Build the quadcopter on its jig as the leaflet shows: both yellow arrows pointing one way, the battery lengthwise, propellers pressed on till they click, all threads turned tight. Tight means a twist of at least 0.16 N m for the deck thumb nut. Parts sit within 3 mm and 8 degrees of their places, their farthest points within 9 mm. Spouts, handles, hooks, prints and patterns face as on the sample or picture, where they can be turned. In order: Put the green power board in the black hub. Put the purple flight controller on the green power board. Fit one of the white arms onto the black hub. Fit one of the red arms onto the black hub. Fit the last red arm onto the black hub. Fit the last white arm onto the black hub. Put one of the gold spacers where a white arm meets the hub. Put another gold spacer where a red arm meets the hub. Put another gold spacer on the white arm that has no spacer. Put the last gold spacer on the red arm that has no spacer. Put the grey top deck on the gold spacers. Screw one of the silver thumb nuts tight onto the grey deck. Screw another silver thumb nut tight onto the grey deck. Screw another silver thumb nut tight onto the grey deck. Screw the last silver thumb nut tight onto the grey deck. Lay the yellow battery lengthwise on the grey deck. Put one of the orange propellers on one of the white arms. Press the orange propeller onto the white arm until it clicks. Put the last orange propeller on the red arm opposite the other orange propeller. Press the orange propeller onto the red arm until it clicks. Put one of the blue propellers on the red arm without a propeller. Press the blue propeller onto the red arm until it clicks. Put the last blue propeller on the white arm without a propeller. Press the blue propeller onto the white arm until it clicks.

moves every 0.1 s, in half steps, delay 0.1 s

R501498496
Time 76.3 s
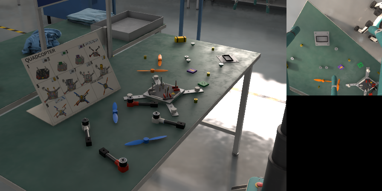C529 R643620708500600500459500409175t500404700i583548700m417548700e728552672

R501500496
R501510496e500498498
R500522498e501502496
R500538498e499510496
R500550498e499516496
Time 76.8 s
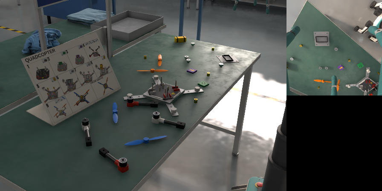C529 R643622708500600500459500409175t500404700i583548700m417548700e728552672

R501552496e499520496
R499550496e499522496
R501544496e499528496
R500544498e496532497
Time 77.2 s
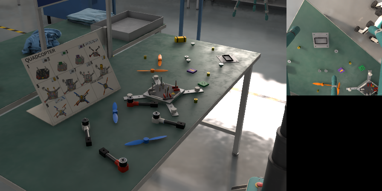C529 R643631708500600500459500409175t500404700i583548700m417548700e728555671

R500548498e496534497
R498548498e496536497
R498550498e496538497
R501548496e496538497
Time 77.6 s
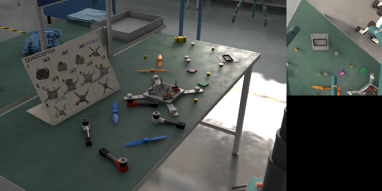C529 R643639708500600500459500409175t500404700i583548700m417548700e727560670

R501546496e496534497
R501544496e495530497
R501546496e495532497
R500546498e495534497
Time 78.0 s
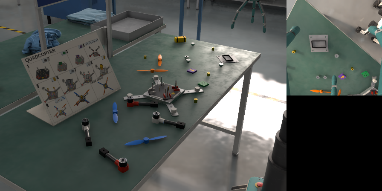C529 R643647708500600500459500409175t500404700i583548700m417548700e727566670

R500544498e495534497
R500542498e493530496
R501544496e493528494
R501546496e491528494
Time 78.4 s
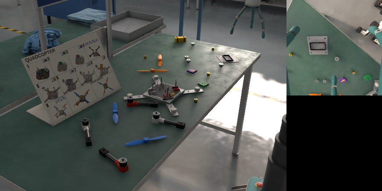C529 R643655708500600500459500409175t500404700i583548700m417548700e726571669

R501546496e491528492
R500538498e492528490
R501526496e491518492
hold
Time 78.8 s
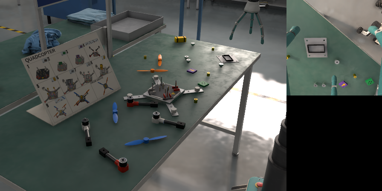C529 R643663708500600500459500409175t500404700i583548700m417548700e725576668

hold
hold
hold
hold
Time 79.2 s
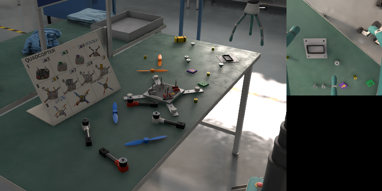C529 R643665708500600500459500409175t500404700i583548700m417548700e725577667

hold
R497502495
R490508488498496502500
R476520479493492503500e494532519
R460530465491486506500e488550528
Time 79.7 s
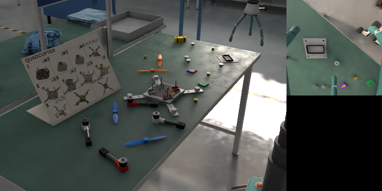C529 R643665707500600500460500409175t500404700i583548700m417548700e724577667

R442540453486480507500e482570539
R425544440486474509500e468582547
R409546426484466509500e454590554
R393542413484460509500e441596557
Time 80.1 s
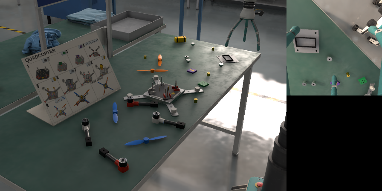C529 R634671701497600493469492405175t500404700i583548700m417548700e722587672

R381534402486454509500e422590560
R373522394490450510500e404584562
R368510387494444509500
R369496383498442508500
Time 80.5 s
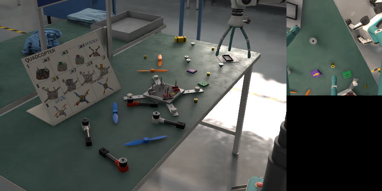C529 R615678685495598483494483402175t500404700i583548700m417548700e710602682

R375486383503440507500e366542546
R384476387507440506500e360522537
R397466393511442504500e362502527
R414460403516446503500e368486516
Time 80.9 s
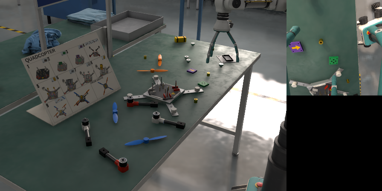C529 R594677666497598482528483405175t500404700i583548700m417548700e687611690

R426458413518450504500e384476509
R440460426518456504500e398470502
R453466439518462502500e416468499
R465470452516470501500e430470494
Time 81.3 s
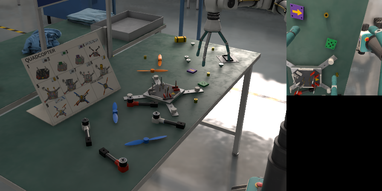C529 R581671652500600491555493417175t500404700i583548700m417548700e666608693

R475476464512478500500e448474493
R484482476508486500500
R492490488504492501500
hold
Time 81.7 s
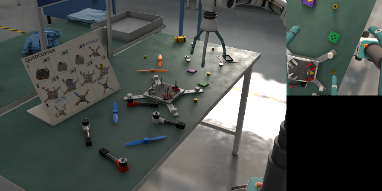C529 R576667646500600499567499425175t500404700i583548700m417548700e655603692

hold
hold
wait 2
R503496495
hold
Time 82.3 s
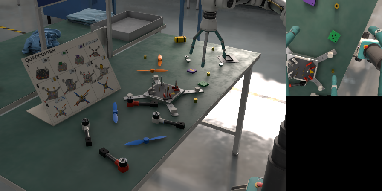C529 R575666646500600500568500426175t500404700i583548700m417548700e654602692

hold
hold
hold
R500502498t500505500i496498500m504498500
R498508498502500500500t500510500i491495500m509495500
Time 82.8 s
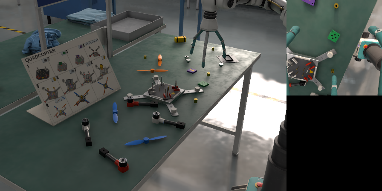C529 R576666646500600499568500426175t500404700i583548700m417548700e654602692

R498518498t500512500i490494500m510494500
R501528496t500511500i491495500m509495500
R501542496t500511500i491495500m509495500
R502552498t500511500i491495500m509495500
